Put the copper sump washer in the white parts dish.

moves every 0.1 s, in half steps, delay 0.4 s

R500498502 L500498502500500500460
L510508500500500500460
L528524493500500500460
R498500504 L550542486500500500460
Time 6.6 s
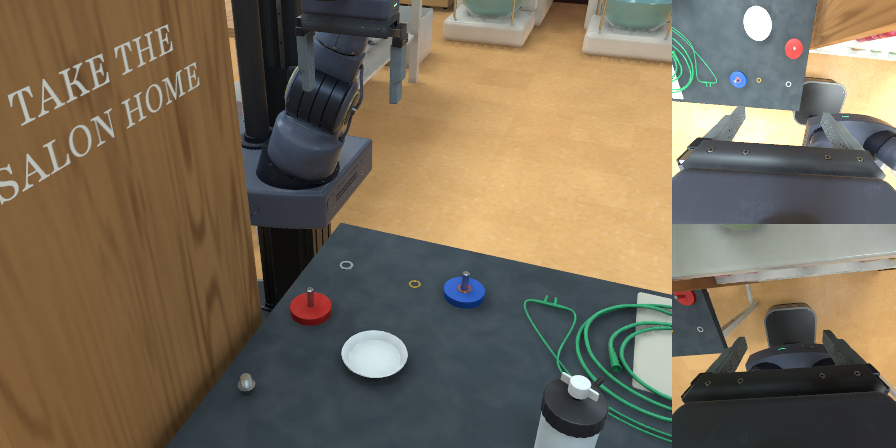C534 R421595470500600500409500541110e384535539 L503582445500600500409500541110e520534520

L567560482500500500460
L575570479498500500460
L573572479498500500461
L571576481
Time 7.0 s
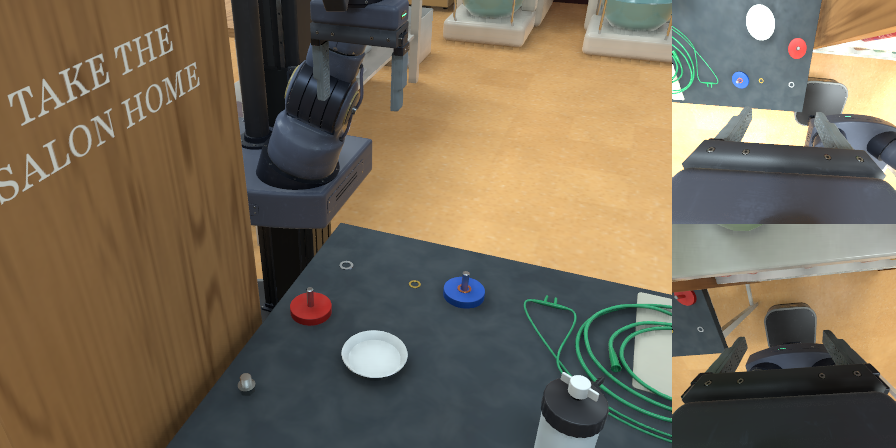C534 R421595470500600500409500541110e384535539 L509587442500600501409500541076e520534520

L569580481
L565584482
L559588482
L552590486
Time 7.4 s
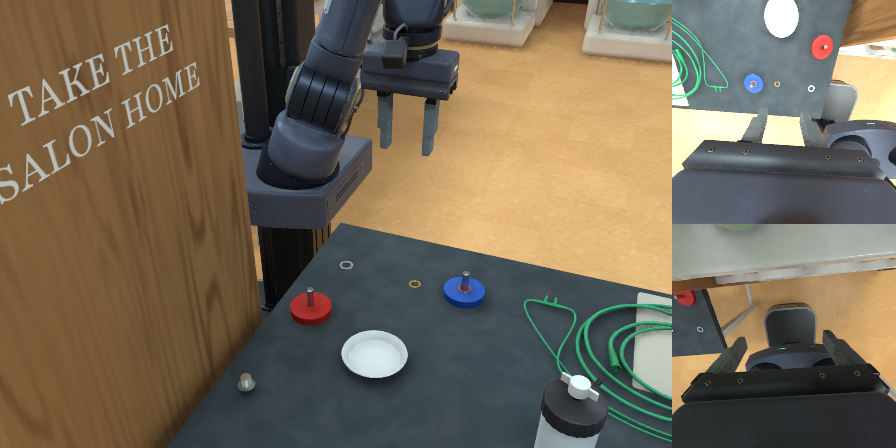C534 R421595470500600500409500541110e384535539 L525603437499600500409499541032e518534515

L544592488
L534590491
L522582495
L510560500
